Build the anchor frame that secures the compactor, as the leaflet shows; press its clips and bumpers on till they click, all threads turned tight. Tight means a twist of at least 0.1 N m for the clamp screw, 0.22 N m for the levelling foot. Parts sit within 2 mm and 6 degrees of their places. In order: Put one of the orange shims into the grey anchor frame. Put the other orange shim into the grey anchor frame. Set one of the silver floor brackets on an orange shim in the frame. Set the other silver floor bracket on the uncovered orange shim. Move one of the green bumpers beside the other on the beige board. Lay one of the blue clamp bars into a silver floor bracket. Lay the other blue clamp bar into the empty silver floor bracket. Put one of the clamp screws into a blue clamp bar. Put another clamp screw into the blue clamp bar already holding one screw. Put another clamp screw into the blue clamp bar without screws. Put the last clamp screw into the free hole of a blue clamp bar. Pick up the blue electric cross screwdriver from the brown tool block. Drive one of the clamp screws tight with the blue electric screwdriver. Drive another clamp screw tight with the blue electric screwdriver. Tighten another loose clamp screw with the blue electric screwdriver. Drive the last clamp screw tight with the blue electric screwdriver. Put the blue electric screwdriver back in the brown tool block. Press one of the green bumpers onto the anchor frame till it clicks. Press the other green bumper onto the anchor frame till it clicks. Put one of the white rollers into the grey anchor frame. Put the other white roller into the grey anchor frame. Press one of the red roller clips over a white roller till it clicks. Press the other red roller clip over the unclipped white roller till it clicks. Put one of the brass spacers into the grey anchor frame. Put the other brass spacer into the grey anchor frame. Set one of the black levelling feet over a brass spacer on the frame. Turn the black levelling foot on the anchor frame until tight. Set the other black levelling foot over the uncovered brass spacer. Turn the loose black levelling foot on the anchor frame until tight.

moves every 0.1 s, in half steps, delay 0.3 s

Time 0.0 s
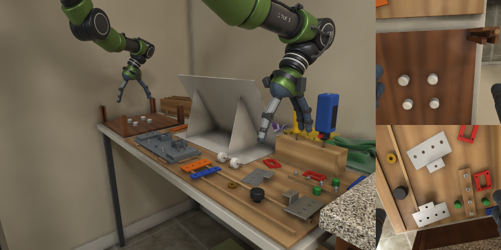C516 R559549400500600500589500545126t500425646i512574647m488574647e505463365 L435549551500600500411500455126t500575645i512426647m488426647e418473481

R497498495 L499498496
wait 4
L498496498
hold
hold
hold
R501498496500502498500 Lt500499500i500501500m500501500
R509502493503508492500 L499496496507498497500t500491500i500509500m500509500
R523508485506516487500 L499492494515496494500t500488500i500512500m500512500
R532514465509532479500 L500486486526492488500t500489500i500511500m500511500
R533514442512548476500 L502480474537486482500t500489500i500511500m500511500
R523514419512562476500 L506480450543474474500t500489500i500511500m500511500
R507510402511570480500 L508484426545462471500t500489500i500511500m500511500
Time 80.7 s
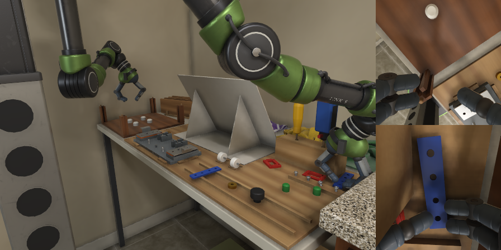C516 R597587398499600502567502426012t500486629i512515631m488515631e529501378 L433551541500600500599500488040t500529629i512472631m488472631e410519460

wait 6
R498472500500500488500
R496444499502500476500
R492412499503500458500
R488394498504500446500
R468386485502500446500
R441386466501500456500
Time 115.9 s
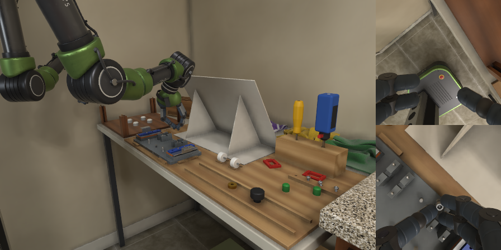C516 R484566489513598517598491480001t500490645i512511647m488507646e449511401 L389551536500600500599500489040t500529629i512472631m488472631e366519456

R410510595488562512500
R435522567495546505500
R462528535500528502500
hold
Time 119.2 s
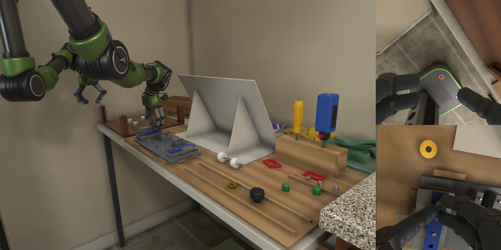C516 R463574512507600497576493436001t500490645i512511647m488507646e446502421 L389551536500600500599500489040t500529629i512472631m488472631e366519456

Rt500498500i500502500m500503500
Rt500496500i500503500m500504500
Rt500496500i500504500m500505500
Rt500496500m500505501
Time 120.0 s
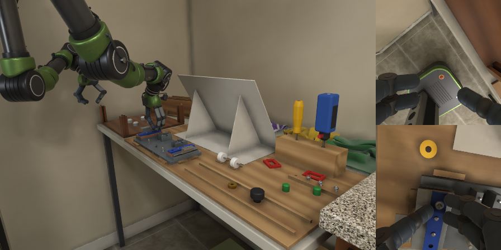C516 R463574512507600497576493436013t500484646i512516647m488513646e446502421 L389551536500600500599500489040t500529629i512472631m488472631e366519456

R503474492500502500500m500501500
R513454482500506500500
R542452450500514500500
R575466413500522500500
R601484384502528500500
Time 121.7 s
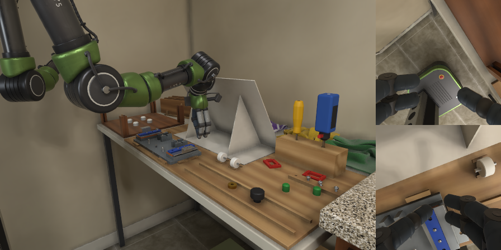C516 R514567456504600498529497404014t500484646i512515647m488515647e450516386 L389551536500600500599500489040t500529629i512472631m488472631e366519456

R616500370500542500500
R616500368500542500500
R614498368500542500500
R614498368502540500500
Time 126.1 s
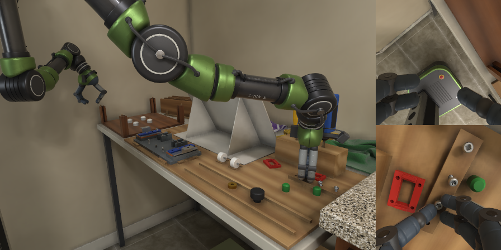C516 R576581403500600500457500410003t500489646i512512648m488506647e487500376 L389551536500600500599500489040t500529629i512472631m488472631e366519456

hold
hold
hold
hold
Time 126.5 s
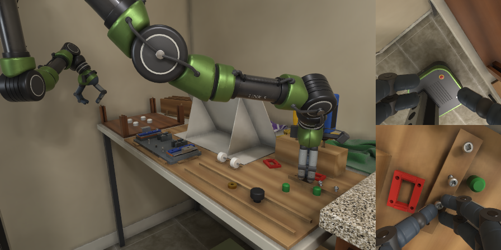C516 R576581403500600500457500410001t500490646i512511648m488506646e487500376 L389551536500600500599500489040t500529629i512472631m488472631e366519456

R496474501
R487450508500496500500
R454442535500490500500
R415450564500482500500
R383468587500476500500
R369478597500474500500
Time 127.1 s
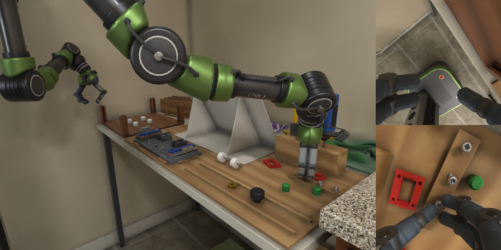C516 R576577404500600500458500409001t500491646i512512648m488506646e483502376 L389551536500600500599500489040t500529629i512472631m488472631e366519456

R362486602500472500500
R362490602500470500500
R362490602500468502500
R364490602500468502500
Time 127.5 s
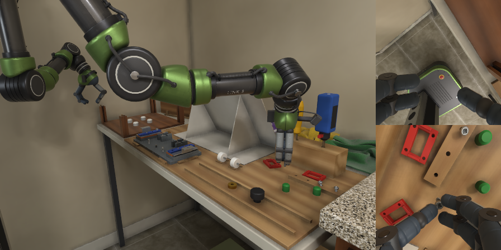C516 R559572417501600500470500405001t500491646i512512648m488506646e467511379 L389551536500600500599500489040t500529629i512472631m488472631e366519456

R364490602500468502500
R364490602502466500500
R364490602502466500500
R362490602502466502500
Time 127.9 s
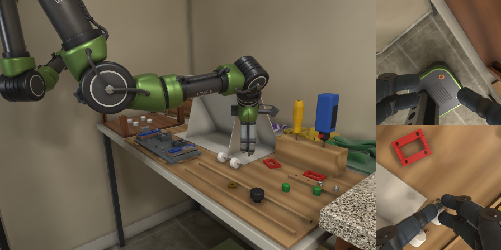C516 R538570433501600500486500401001t500491646i512512648m488506646e454515381 L389551536500600500599500489040t500529629i512472631m488472631e366519456

R363490600500466502500
R365490600500464502500
R365490600502464500500
R364490602502466500500
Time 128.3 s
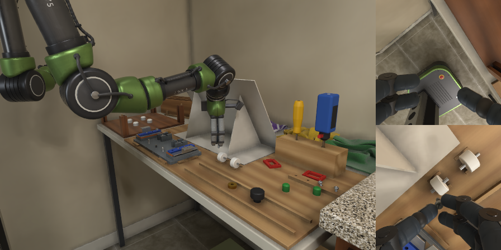C516 R516569449501600500504500400001t500491646i512512648m488506646e446517381 L389551536500600500599500489040t500529629i512472631m488472631e366519456

R364490602502466500500
R362490602502468502500
R364490602502468502500
R364490602502468502500
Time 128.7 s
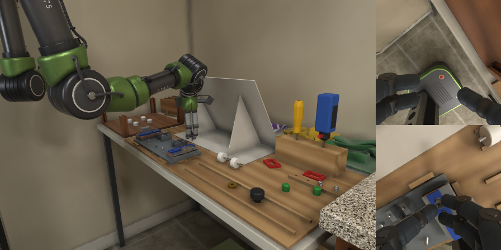C516 R495568465501600500523499403001t500491646i512512648m488506646e442517384 L389551536500600500599500489040t500529629i512472631m488472631e366519456

R365490600502468500500
R365490600500470500500
R367494598500472502500
R376502592502476502500
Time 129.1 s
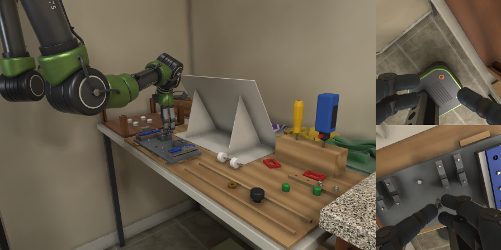C516 R474566482500600500540500408001t500491646i512512648m488506646e440516390 L389551536500600500599500489040t500529629i512472631m488472631e366519456

R406520568502482502500
R441532541502488500500
R473530516
R489518504502496500500
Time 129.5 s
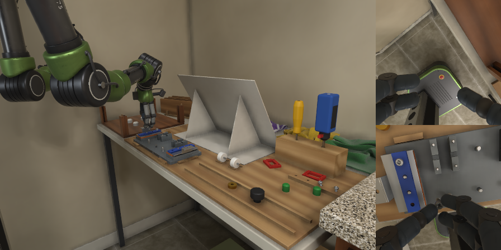C516 R453566497500600499553499415001t500491646i512512648m488506646e438514400 L389551536500600500599500489040t500529629i512472631m488472631e366519456

hold
hold
hold
hold
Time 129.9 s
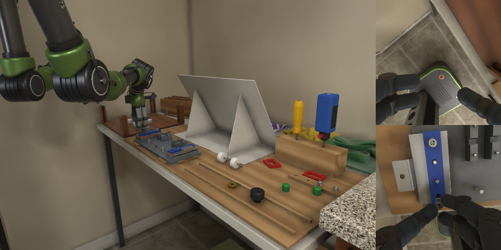C516 R448570501500600500557500418001t500491646i512512648m488506646e437513402 L389551536500600500599500489040t500529629i512472631m488472631e366519456

hold
R503498496
hold
hold
hold
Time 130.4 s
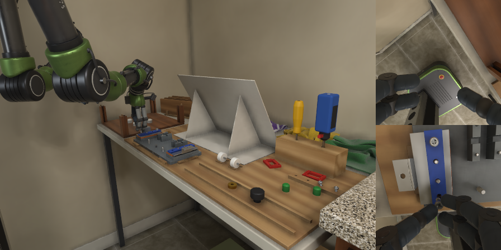C516 R448571501500600500557500418001t500491646i512512648m488506646e437513402 L389551536500600500599500489040t500529629i512472631m488472631e366519456

hold
R498500500493500493500
R498502502490500486500
R498504502490500486500
R498508500493500491500
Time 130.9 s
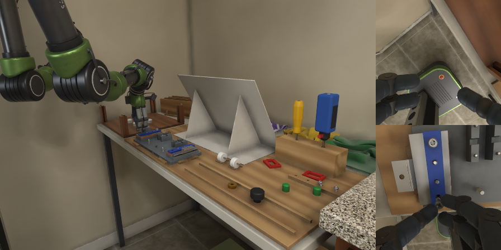C516 R448571501501600500557499418001t500491646i512512648m488506646e437513402 L389551536500600500599500489040t500529629i512472631m488472631e366519456

R498510498
R500510498
R500510498
R500510498
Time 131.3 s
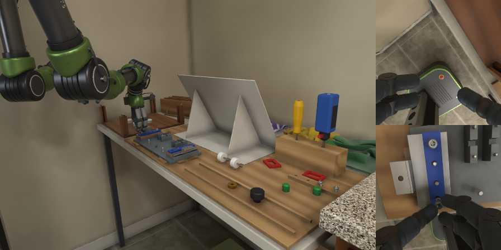C516 R448572501507600495557492418001t500491646i512512648m488506646e437512405 L389551537500600500599500489040t500529629i512472631m488472631e366519456

R500510498
R500508498
hold
hold
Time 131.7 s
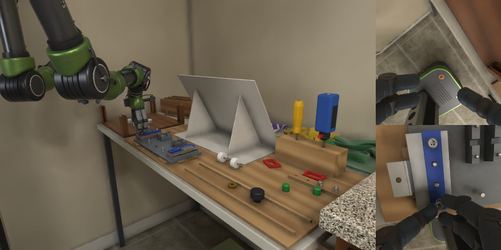C516 R448574501507600495557492418001t500491646i512512648m488506646e437512405 L389551536500600500599500489040t500529629i512472631m488472631e366519456

hold
Rt500502499i500496498
Rt500501500i500499500
Rt500499500i500501500m500501500
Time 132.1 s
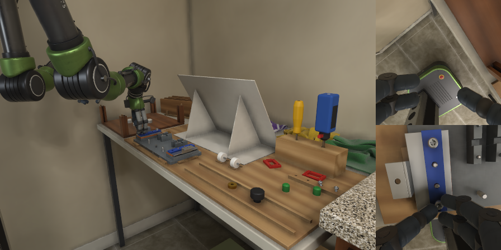C516 R448574501507600495557492418001t500491646i512512648m488506646e437512405 L389551536500600500599500489040t500529629i512472631m488472631e366519456

Rt500498500i500502500m500503500
Rt500496500i500503500m500504500
Rt500495500i500504500m500505500
Rt500495499i500503499m500506500
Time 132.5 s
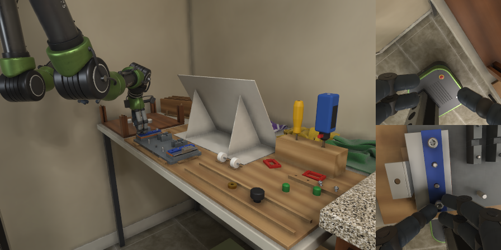C516 R448574501507600495557492418004t500489646i512513648m488507646e437512405 L389551536500600500599500489040t500529629i512472631m488472631e366519456

Rt500497500i500501499
Ri500499499
hold
R499494496m500501501
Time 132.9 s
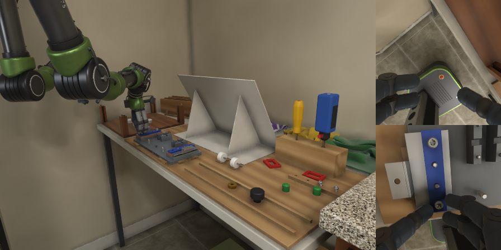C516 R448574501507600495557492418013t500484645i512516647m488513646e437512405 L389551536500600500599500489040t500529629i512472631m488472631e366519456

R501474494500502500500
R510452489500504500500
R542448464500512500500
R579460436502518500500
R609480410502526500500
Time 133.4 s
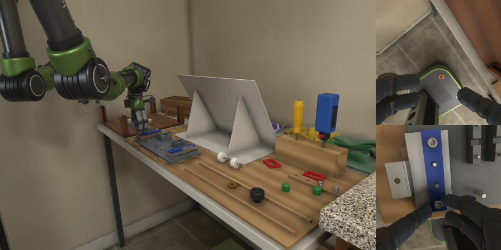C516 R448573501507600495557492418015t500484646i512515647m488515647e437512405 L389551536500600500599500489040t500529629i512472631m488472631e366519456

R623492398502530500500
R628500395502534498500
R628502395500534498500
R628502395500536498500
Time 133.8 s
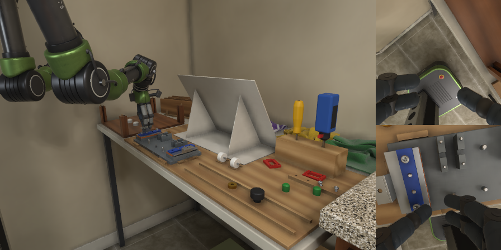C516 R460567492506600495548493413015t500484646i512515647m488515647e439515396 L389551536500600500599500489040t500529629i512472631m488472631e366519456

R628502393500536498500
R628502393502538498500
R628502393502538498500
R628502395502540498500
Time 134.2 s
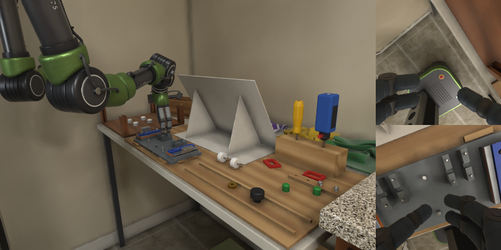C516 R481567476505600495531494405015t500484646i512515647m488515647e440517386 L389551536500600500599500489040t500529629i512472631m488472631e366519456

R628502395502540498500
R628502395502540500500
R630502395502540500500
R630502395502540500500
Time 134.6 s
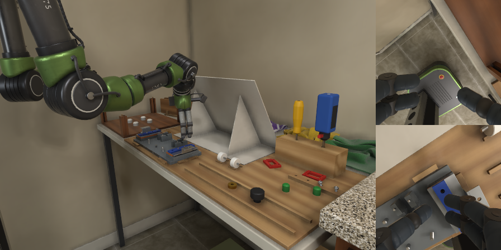C516 R501568460504600496510495401015t500484646i512515647m488515647e442518381 L389551536500600500599500489040t500529629i512472631m488472631e366519456

R630502393502540498500
R630502395502540498500
R628502395502540498500
R628502395502540500500
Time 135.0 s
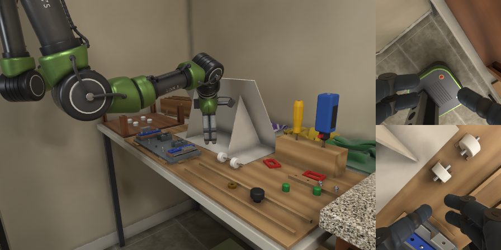C516 R522568444502600496488497401015t500484646i512515647m488515647e447517380 L389551536500600500599500489040t500529629i512472631m488472631e366519456

R628502395502538500500
R630500395502538500500
R628500395502536500500
R628500393502534498500
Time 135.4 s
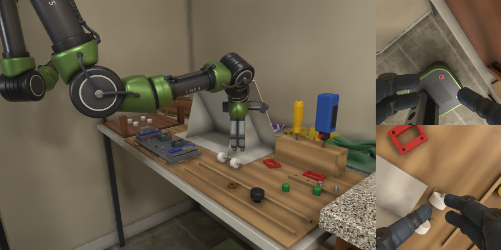C516 R542569428501600498467498406015t500484646i512515647m488515647e457515379 L389551536500600500599500489040t500529629i512472631m488472631e366519456

R626502394502534500500
R626506396502532500500
R616512405502530500500
R586526429500522498500
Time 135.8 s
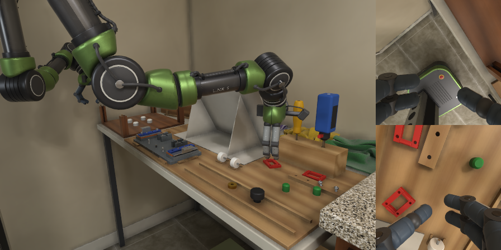C516 R563569411500600499450499414015t500484646i512515647m488515647e471509377 L389551536500600500599500489040t500529629i512472631m488472631e366519456

R550536455500514498500
R520532479
hold
R500506500
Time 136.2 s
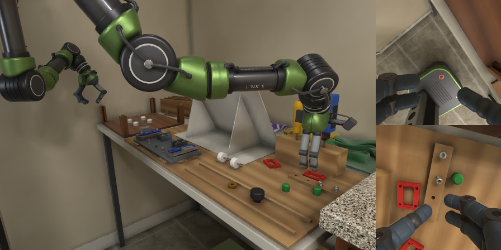C516 R581573397499600500436500423015t500484646i512515647m488515647e485501375 L389551536500600500599500489040t500529629i512472631m488472631e366519456

hold
hold
hold
R498498500500492500500
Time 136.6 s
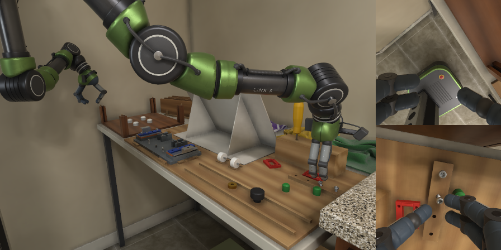C516 R582576396500600500436500424015t500484646i512515647m488515647e487500374 L389551536500600500599500489040t500529629i512472631m488472631e366519456

R498496500500482500500
R498496500500462500500
R498496500500446500500
R498496500500428498500
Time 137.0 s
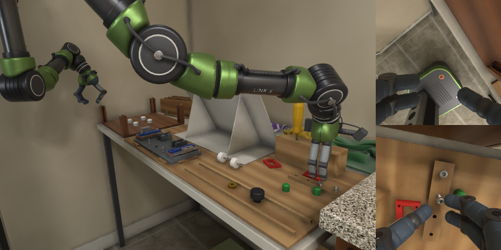C516 R582576396500600500440500420015t500484646i512515647m488515647e487499374 L389551536500600500599500489040t500529629i512472631m488472631e366519456

R500496500501416496500
R498496500500410490500
R498496500499408484500
R496496499495408479500
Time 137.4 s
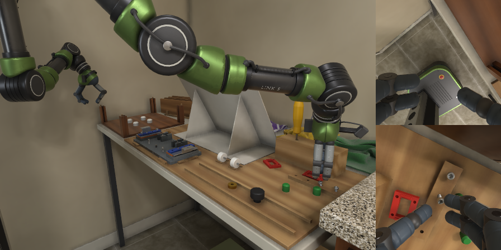C516 R582576396501600500468500405015t500484646i512515647m488515647e493494373 L389551536500600500599500489040t500529629i512472631m488472631e366519456

R494494499494408477500
R496494501490408476500
R494496501488408476500
R496496501485408477500
